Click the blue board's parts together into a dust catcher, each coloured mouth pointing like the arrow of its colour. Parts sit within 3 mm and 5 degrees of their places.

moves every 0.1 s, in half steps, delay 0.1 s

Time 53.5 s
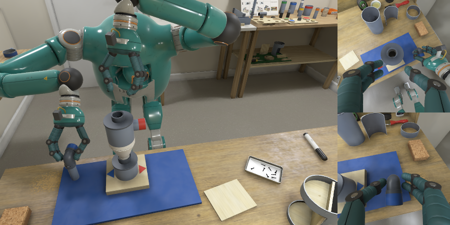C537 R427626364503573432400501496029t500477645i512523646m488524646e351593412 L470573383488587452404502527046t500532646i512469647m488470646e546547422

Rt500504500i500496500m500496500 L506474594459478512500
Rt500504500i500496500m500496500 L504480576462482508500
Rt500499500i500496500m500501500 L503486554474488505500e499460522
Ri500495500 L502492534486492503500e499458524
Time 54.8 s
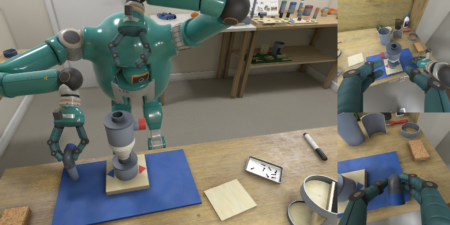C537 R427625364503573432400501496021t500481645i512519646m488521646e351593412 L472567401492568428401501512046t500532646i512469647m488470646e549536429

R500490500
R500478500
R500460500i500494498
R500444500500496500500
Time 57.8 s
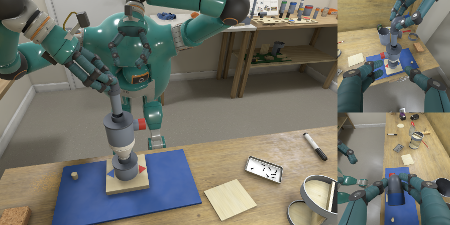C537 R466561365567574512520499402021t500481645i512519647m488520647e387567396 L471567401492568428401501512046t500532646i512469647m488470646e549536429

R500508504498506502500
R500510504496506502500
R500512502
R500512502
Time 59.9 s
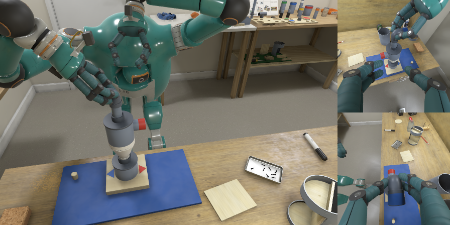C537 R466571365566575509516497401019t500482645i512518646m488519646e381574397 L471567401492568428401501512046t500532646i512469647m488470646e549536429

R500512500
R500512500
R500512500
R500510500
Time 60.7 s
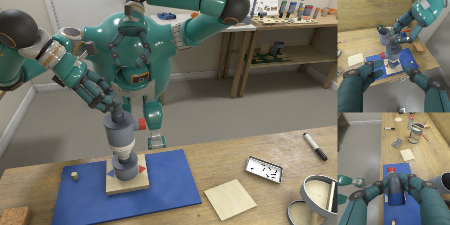C537 R466576365566575509516498401019t500482645i512518646m488519646e380577397 L471567401492568428401501512046t500532646i512469647m488470646e549536429

R498510500
R498512500
R500512500
R500516498
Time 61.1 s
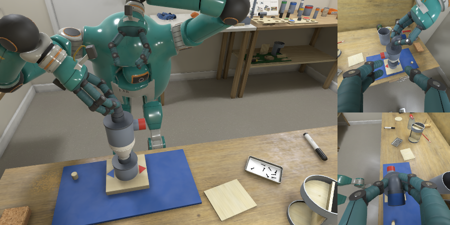C537 R466578366566574509516497401019t500482645i512518646m488519646e379579397 L471567401492568427401501512046t500532646i512469647m488470646e549536429

R500520498
R500524498
R500528498
R500534498t500527486m500478491
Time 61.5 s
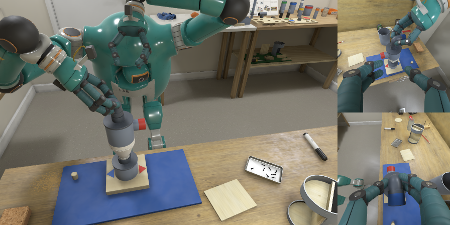C537 R466578366567573508516496401019t500483644i512518646m488519646e379579398 L471567401492568427401501512046t500532646i512469647m488470646e549536429

R500538498
R500502496500500500500
R502500496502500504500
R502502498
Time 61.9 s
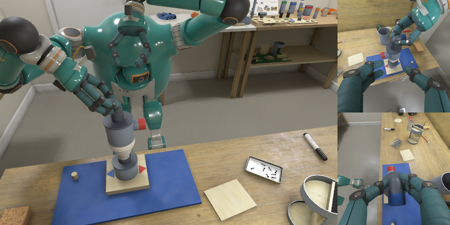C537 R466578365568573508516496401019t500483644i512518646m488520646e379579397 L472567401492568428401501512046t500532646i512469647m488470646e549536429

hold
hold
hold
Rt500526487i500479491
R500500500502500502500t500513495i500489497m500489497
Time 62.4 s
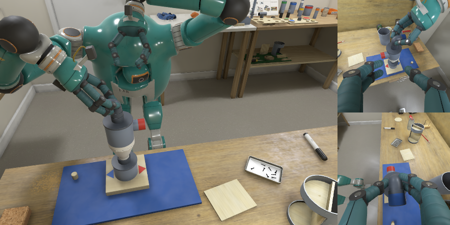C537 R466578365567574508516497401019t500483644i512518646m488520646e379579397 L471567401492568427401501512046t500532646i512469647m488470646e549536429

Rt500499500i500500501m500500501
Rt500498500i500502500m500501500
R500498500t500498500i500503500m500503500
Rt500497499i500504499m500503499
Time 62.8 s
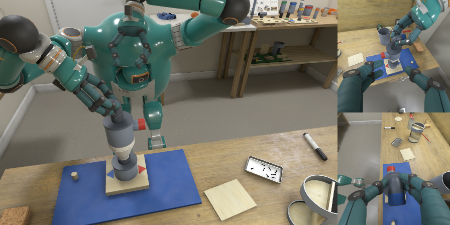C537 R466578365566574509516497401024t500480645i512521647m488522647e379579397 L471567401492568427401501512046t500532646i512469647m488470646e549536429

R500494500t500499500i500501500m500501500
R496484500t500490501i500509500m500509500
R492474498t500482501i500517500m500517500
R488460499t500475501i500524500m500524500
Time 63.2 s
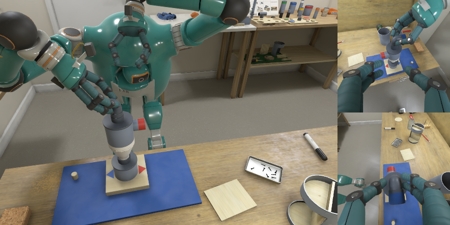C537 R465575365566574509516498401042t500471645i512529647m488531647e380577397 L471567401492568428401501512046t500532646i512469647m488470646e549536429

R482448497500502500500t500472500i500527500m500527500
R460448494500514500500t500478500i500521500
R438454493500530500500m500511499
R422464492500540498500
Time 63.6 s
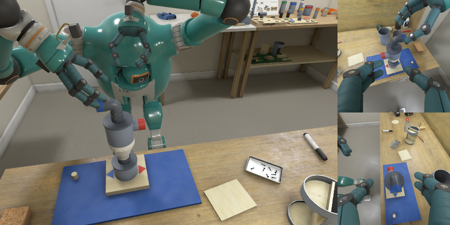C537 R457564364567574502505498400096t500443646i512556647m488556647e375571399 L472567401492568428401501512046t500532646i512469647m488470646e549536429

R416472492500542498500
R432482493502532500500
R456488494500518500500
R480496497500508500500
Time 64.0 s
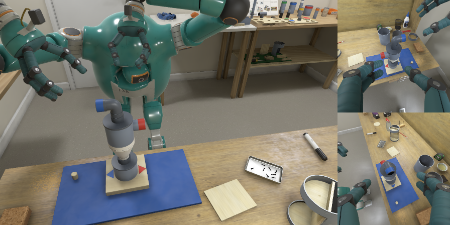C537 R442559362566574486481498402099t500441646i512557647m488558647e363570405 L471567401492568427401501512046t500532646i512469647m488470646e549536429

hold
hold
hold
hold
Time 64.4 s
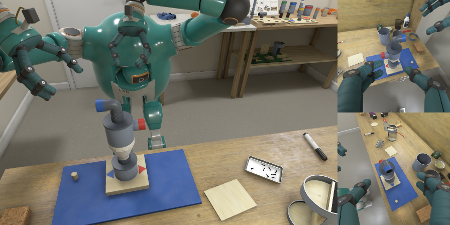C537 R442559362566574485480498402099t500441646i512557647m488558647e363569405 L471567401492568428401501512046t500532646i512469647m488470646e549536429

hold
hold
hold
hold
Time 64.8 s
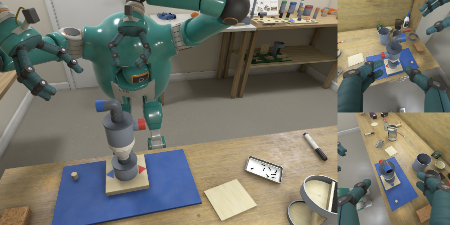C537 R442559362566574485480498402099t500441646i512557647m488558647e363569405 L471567401492568428401501512046t500532646i512469647m488470646e549536429

hold
hold
hold
hold
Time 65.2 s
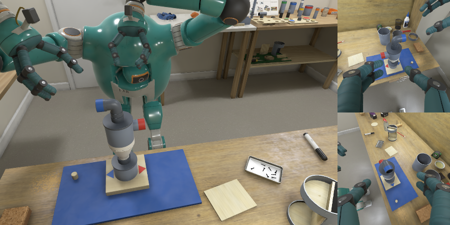C537 R442559362566574485480498402099t500441646i512557647m488558647e363569405 L471567401492568428401501512046t500532646i512469647m488470646e549536429

done
